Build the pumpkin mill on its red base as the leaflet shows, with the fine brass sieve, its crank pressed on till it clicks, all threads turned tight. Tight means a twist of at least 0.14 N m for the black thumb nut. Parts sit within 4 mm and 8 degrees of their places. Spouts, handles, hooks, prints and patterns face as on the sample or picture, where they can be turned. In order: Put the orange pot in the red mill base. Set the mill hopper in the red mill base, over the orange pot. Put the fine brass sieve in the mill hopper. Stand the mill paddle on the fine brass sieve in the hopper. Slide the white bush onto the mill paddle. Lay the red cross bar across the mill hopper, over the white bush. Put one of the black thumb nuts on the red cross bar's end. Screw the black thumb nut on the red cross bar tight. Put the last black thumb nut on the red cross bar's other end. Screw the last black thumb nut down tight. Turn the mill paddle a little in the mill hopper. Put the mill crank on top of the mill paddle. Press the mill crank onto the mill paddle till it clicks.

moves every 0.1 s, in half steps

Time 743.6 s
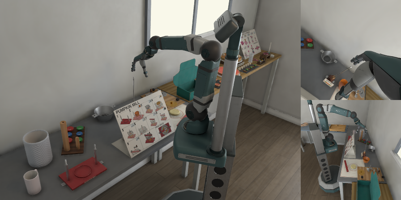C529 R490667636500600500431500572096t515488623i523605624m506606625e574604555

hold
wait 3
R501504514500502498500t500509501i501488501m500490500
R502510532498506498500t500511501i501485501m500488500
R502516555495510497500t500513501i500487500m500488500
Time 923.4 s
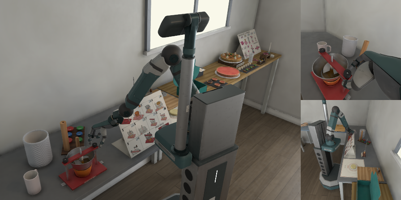C529 R436723536477587456409497541026t515519624i516576626m506544569e529611557

R500490500m500500505
R500474500i500499500
R497458498504496500500m500500502
R493450492513486501500m500500501
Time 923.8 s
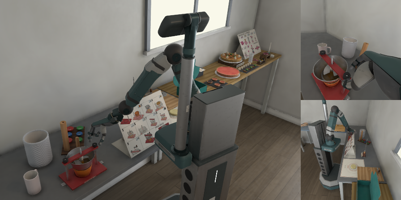C529 R436718536477587457409496540025t515519624i515575626m506544573e533609558

R487456483524474502500m500500501
R478470474536460502500
R474484469545450503500
R473492466548446505500
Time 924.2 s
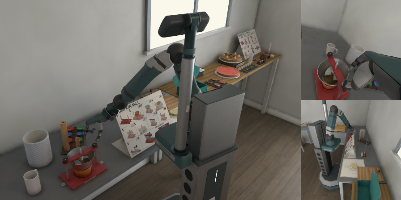C529 R433712532484594471402489517025t515519624i515575626m506544574e534608557

R474494464547444507500
R475496463547444507500
R475498463547444507500
R477498464546444508500
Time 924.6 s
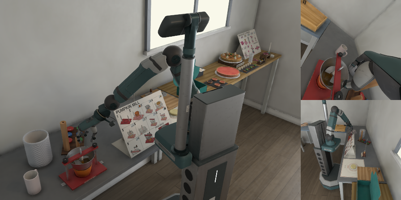C529 R426711525485599504407488466025t515519624i515575626m506544574e529611554

R480500467542446508500
R480504470537452508500
R485510478529462505500
R493518484519474504500
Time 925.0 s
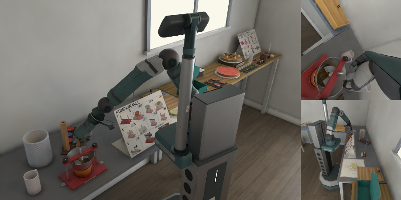C529 R422712520475594525425498434025t515519624i515575626m506544574e525613550

R496522491510486503500
R498526496
R500526500
R502524501
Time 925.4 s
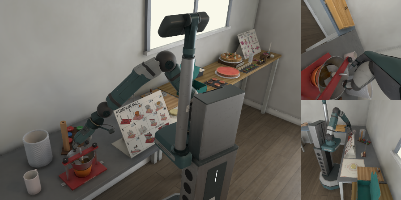C529 R421717519472592528430500429025t515519624i515575626m506544574e521615549

R502518501
hold
hold
hold
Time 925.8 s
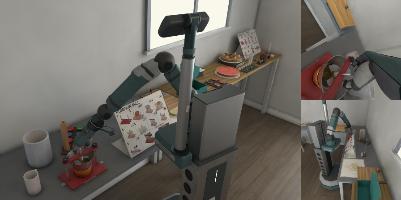C529 R421719519472592528429500429025t515519624i515575626m506544574e520616549

hold
Rt501504501i500494500
hold
Rt500504500i500494500
Rt500505500i500494500
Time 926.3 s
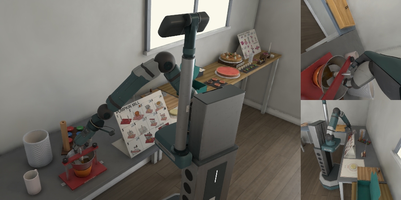C529 R421719519472592528429500429018t515523625i515569626m506544574e520616549

Rt500505500i500494500
Ri500494500
Rt500505500i500494500
Rt499505500i500494500
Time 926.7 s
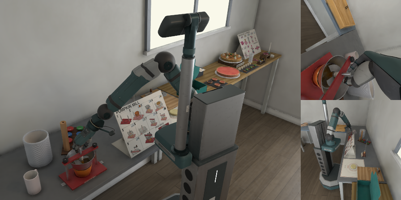C529 R421719519472592528429500429009t516528625i516562626m506544574e520616549

Rt499505500i500494500
Rt500505500i501493500
Rt500506500i501493500
Rt500506499i501493499
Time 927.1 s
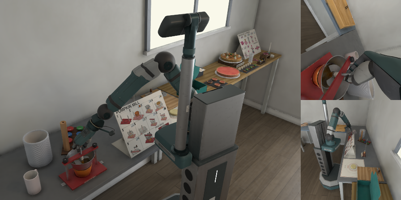C529 R421719519472592528429500429000t515534625i516556627m506544574e520616549

Rt500506500i500498499
Rt500504499i501494498
Rt501507498i502490497m500500498
Rt501510496i502485495m500500497
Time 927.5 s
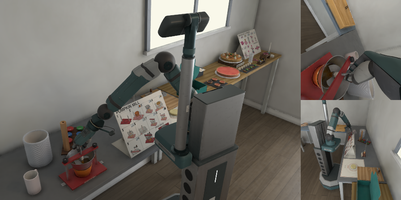C529 R421719519472592528429500429000t515536625i516555626m506544573e520616549

R500500500498502499500m500500497
R499500502492510493500t501511496m500500497
R498498503486520487500m500500497
R496498502480530483500m500500497
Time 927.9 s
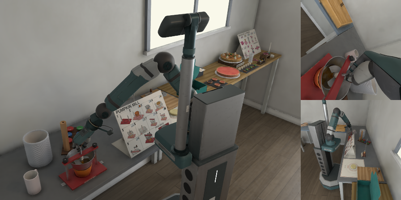C529 R421719519481595523422500437000t515535624i516554626m506544569e520616549

R495498504478536482500
R497498505475540483500m500500497
R497500505471544486500
R497500505469546489500
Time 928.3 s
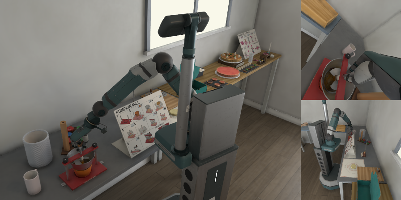C529 R420719519497600506407500464000t514536624i516554626m506544566e518617549

R498500508467548490500m500500497
R499500509466550492500
R502500508464550495500
R503502506463548499500t503511497m500501498
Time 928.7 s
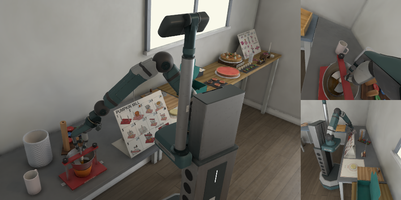C529 R420719520500598480400500501000t514536624i516554626m506544564e519617551

R503502506464544502500t503509497i502488496
R505502507465542505500t504511497
R505502507465538508500
R504502505467532509500
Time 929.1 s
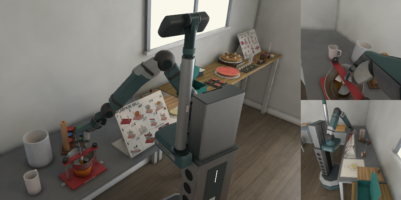C529 R421719521486589457405500530000t514536624i516554626m506545562e520615552

R505504503472526509500i502487495
R503502502483514506500t503509497i502489496
Rt503510497i502488496
R500500500500500500500
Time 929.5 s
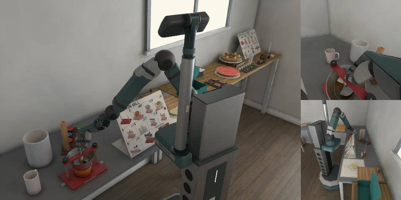C529 R421719521479584450408500539000t515536624i516554626m506545562e521615553

Rt503507498i502491497
Rt502504499i501494498
Rt500502500i500498500
Rt499499500i499501500
Rt500497500i500503500
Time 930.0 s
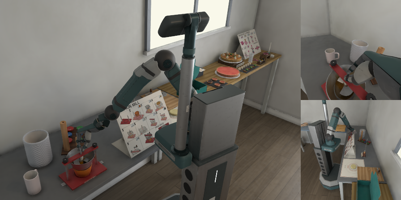C529 R421719521479584450408500539001t515534625i516555626m506545562e521615553

Rt500495500i499505500
Rt501490500i499513499m500499505
Rt501495500i499511499m500499504
Rt500498499i499506499m500499508
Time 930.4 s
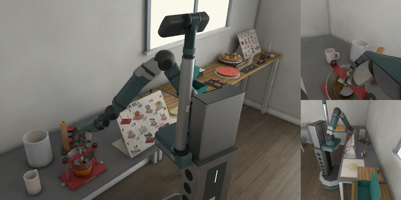C529 R421719521479584450408500539010t515528625i515562626m506544565e521615552

Ri500501500m500500505
Rt500501500
R500500500503498499500m500500502
R498498496516486496500i500499500m500500502
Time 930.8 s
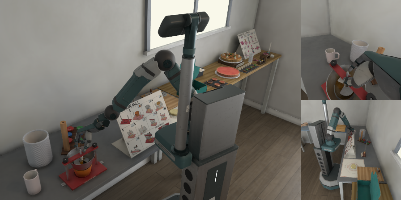C529 R421720521479584450408500538012t515528624i515566626m506544571e521615553

R494496494531470490500m500500502
R495496493541458489500m500500502
R496496491547450490500m500500502
R498496492547444495500
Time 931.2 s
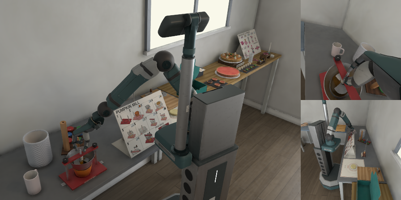C529 R421719520497596473401500510011t515528625i515566626m507543573e519616551

R498498492546440501500
R501500491543442506500
R502500492538444510500
R504498493531452511500
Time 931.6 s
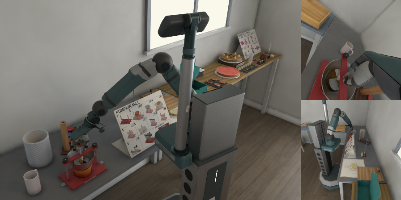C529 R420719520498600505406500467011t515528625i515566626m507543574e518617550

R503498495524464510500
R502500497513480505500
R501500498505492503500
hold
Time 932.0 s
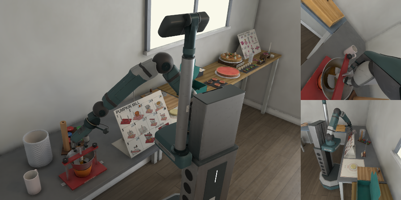C529 R421719519491598516413500451011t515528625i515566626m507543574e518617549

hold
Rt500505500i500495500
hold
Rt500505500i500494500
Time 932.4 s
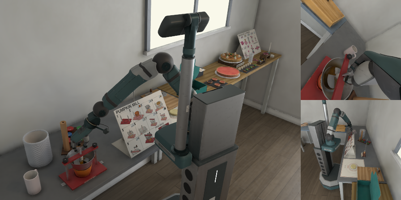C529 R421719519491598516413500451006t515532625i515562626m507544574e518617549

Rt500505500i501494500
Rt500505500i501494500
Rt500505500i501494500
Rt500505500i501495500
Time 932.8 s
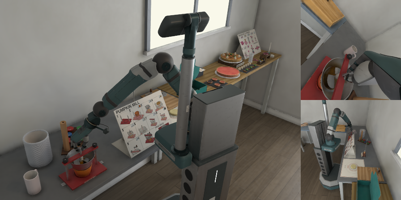C529 R421719519491598515413500451000t515536625i516557626m507544574e518617549

Rt500503498i500495498
Rt501507497i501492496m500500498
Rt501511496i502489495m500500497
R500500500498502499500m500500497
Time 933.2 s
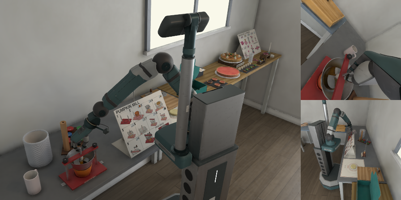C529 R421719519491598515413500451000t515536624i516555625m507544572e518617549

R499498502491514495500m500500497
R498498503482528492500m500500497
R499498506476538490500m500500497
R499500506473542491500
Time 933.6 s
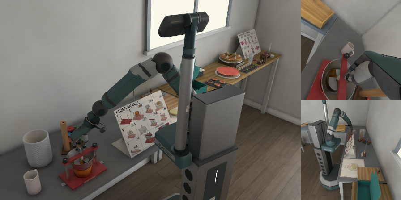C529 R420719520499600502404500471000t515537624i517555625m507544568e518617550

R499500506474538494500m500500497
R500500504477532496500
R501498503488520497500
R502498501496506500500t502510497m500500497
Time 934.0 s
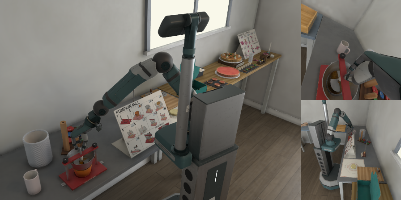C529 R420719520501599488400500490000t515537624i517555625m507544566e518617551

hold
hold
R498500499m500501499
R496500495
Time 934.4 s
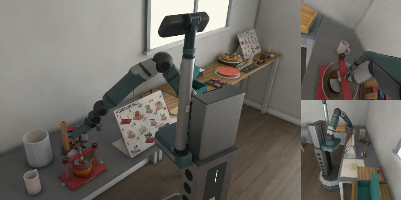C529 R420719520501599488401500490000t515537624i517555625m507544563e518617551

hold
hold
hold
R499498497
hold
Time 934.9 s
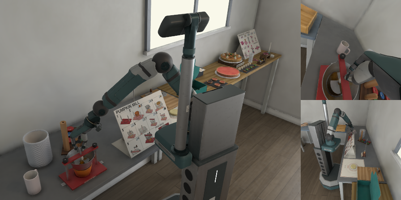C529 R420719519501599488401500490000t515537624i517555625m507545563e518617550

R500500496
hold
hold
Rt503510497i501491497
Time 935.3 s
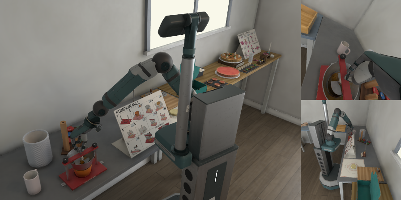C529 R420719519501599488401500490000t515537624i517555625m507545563e518617550

R498498499500500500500t503508498i501493498
Rt501503499i500498499
Rt500499500i500501500
Rt500497500i500503500
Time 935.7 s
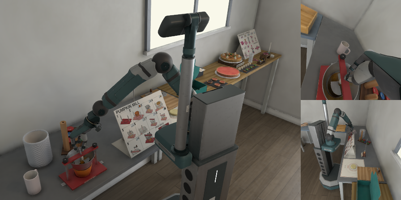C529 R420719519501599488401500490001t515535625i516556625m507545563e518617550

R501500498t500495500i500505500
Rt500483500i499517500m500498503
Rt501484500m500497505
Rt501489500m500499507
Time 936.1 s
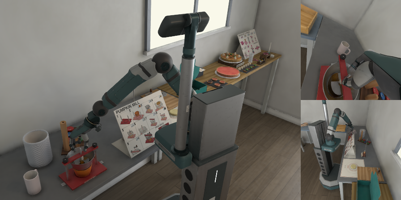C529 R420719519501599488401500490021t515520625i516571626m507542567e518617550

Rt500497500m500500506
Rm500501506
hold
hold
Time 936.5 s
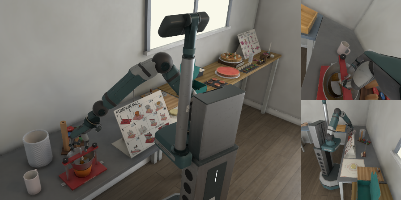C529 R420719519501599488401500490024t515519625i515574626m507543573e518617550

R500498500
R500488500
R500476500
R502472501
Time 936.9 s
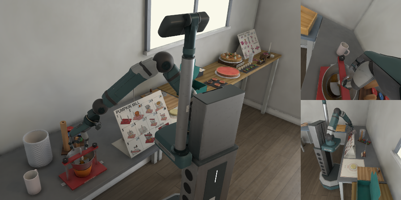C529 R420716519501599488401500490024t515519625i515574626m507543574e519617551

R502474501
R500484500
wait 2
Ri500501500
Rt500497501i500505501m499500505
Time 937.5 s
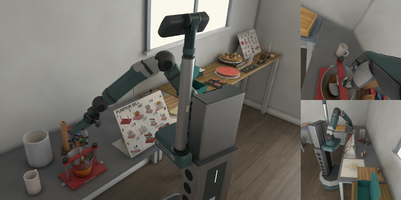C529 R420713519501599488401500490024t515519625i515574626m507543574e520616551

Rt500487501i502516501m498505522
Rt500477500i504524500m498527543
Rt500473498i507525498m500552545
Rt501480497i504514498m501553529
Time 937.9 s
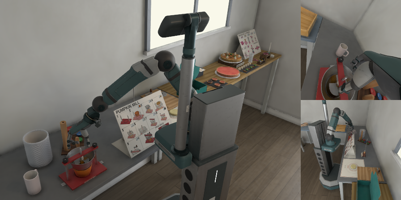C529 R420713519501599488401500490067t515499625i519597626m505565616e520616551

Ri504508498m501539509
Rm501520500
hold
hold
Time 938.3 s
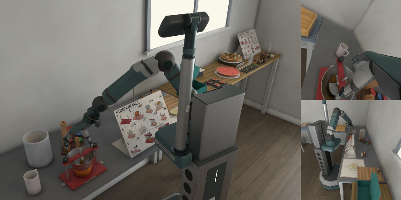C529 R420713519501599488401500490096t516488623i523605624m506605625e520616551

R501498503t500502500i501499500m500498500
R509492512500502500500t499517501i501484501m500487500
R519482527500504500500
R533468547500506500500t500515500i500486500m500488500
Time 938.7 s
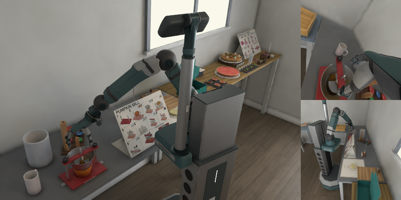C529 R422711521501599488400500491078t515501624i524593625m506596625e523614552

R543458565502508501500t500513500i500488500m500488500
R552450574503510499500t500514500i500487500m500488500
R555448581501512498500t500514500i500487500m500488500
R557448582501514498500t500510500i500489500m500488500
